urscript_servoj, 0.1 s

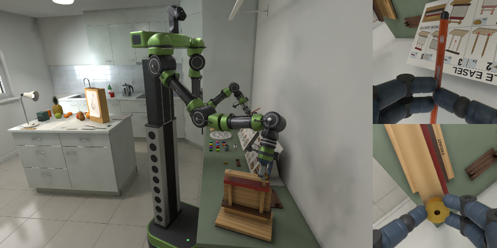R joints 12 44 58 -27 -101 -101, 683 -371 1124, -2 23 -97, 15 96 23, 16, tips 0 -16 144, 12 17 146, -12 16 146. L joints 25 -8 137 0 -95 -99, 468 300 1193, 58 -43 -69, 10 88 -47, 0, tips 0 7 128, 12 -7 130, -12 -7 130. Torso joints 829. Base. Camera 773 -1192 1618, -47 83 -32, 88 48 -3
servoj([0.2151, 0.7616, 1.0156, -0.4781, -1.7639, -1.7556]) # right
rq_move(223) # right
set_thumb([0.000, -0.016, 0.144]) # right
set_index([0.012, 0.017, 0.146]) # right
set_middle([-0.012, 0.016, 0.146]) # right
servoj([0.4319, -0.1428, 2.3978, 0.0021, -1.6611, -1.7252]) # left
rq_move(255) # left
set_thumb([0.000, 0.007, 0.128]) # left
set_index([0.012, -0.007, 0.130]) # left
set_middle([-0.012, -0.007, 0.130]) # left
set_torso([0.829])
set_base([0.000, 0.000, 0.0000])

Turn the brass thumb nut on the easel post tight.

servoj([0.2221, 0.9100, 0.7307, -0.4577, -1.9666, -1.2950]) # right
rq_move(253) # right
set_thumb([0.000, 0.004, 0.135]) # right
set_index([0.012, 0.000, 0.139]) # right
set_middle([-0.012, -0.001, 0.138]) # right
servoj([0.4325, -0.1434, 2.3990, 0.0027, -1.6615, -1.7258]) # left
set_thumb([0.000, -0.001, 0.125]) # left
set_index([0.012, 0.011, 0.112]) # left
set_middle([-0.012, 0.011, 0.112]) # left
set_base([0.000, 0.000, 0.0001])
